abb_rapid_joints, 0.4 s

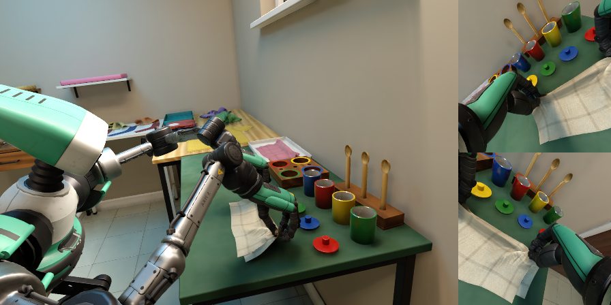R joints 118 41 -72 100 62 -86 55, 670 -123 820, 1 1 -100, 100 1 1, 0, tips 17 42 123, 21 55 125, 4 56 125, -13 51 122, -28 53 110. L joints 126 32 -81 95 65 -85 62, 670 63 828, 1 -1 -100, -100 0 -1, 0, tips 16 -43 123, 22 -55 125, 4 -53 124, -13 -51 122, -28 -52 109. Torso joints 29. Base. Camera 520 -627 1189, 11 94 -31, 98 -15 -11
T_ROB_R: MoveAbsJ [117.9,41.4,-72.0,99.9,62.3,-86.3,54.6], vmax, fine, tool0;
T_ROB_R: g_MoveTo 0.0;
T_ROB_R: Set_thumb [17.4,41.8,122.9];
T_ROB_R: Set_index [21.5,54.8,125.1];
T_ROB_R: Set_middle [3.9,55.9,124.6];
T_ROB_R: Set_ring [-12.8,51.3,121.5];
T_ROB_R: Set_little [-28.0,53.2,109.6];
T_ROB_L: MoveAbsJ [126.0,32.5,-80.9,95.3,65.1,-85.0,62.0], vmax, fine, tool0;
T_ROB_L: g_MoveTo 0.0;
T_ROB_L: Set_thumb [15.7,-43.0,122.6];
T_ROB_L: Set_index [21.5,-55.3,125.3];
T_ROB_L: Set_middle [4.2,-53.4,123.7];
T_ROB_L: Set_ring [-12.8,-50.5,121.7];
T_ROB_L: Set_little [-27.8,-52.1,109.3];
Set_torso [29.3];
Set_base [0.0,0.0,0.0];

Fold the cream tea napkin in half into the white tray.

T_ROB_R: MoveAbsJ [121.6,41.1,-68.9,100.8,66.1,-92.0,54.1], vmax, fine, tool0;
T_ROB_R: Set_thumb [17.7,55.6,117.3];
T_ROB_R: Set_index [20.3,46.2,121.5];
T_ROB_R: Set_middle [3.8,51.3,123.0];
T_ROB_R: Set_ring [-12.8,51.1,121.5];
T_ROB_R: Set_little [-27.9,53.0,109.6];
T_ROB_L: MoveAbsJ [129.6,33.0,-79.0,96.8,68.6,-88.9,62.0], vmax, fine, tool0;
T_ROB_L: Set_thumb [16.8,-56.0,117.1];
T_ROB_L: Set_index [20.4,-45.4,121.5];
T_ROB_L: Set_middle [4.3,-50.9,122.6];
T_ROB_L: Set_ring [-12.8,-51.3,121.7];
T_ROB_L: Set_little [-27.6,-52.7,109.3];
Set_base [-0.2,0.0,0.0];
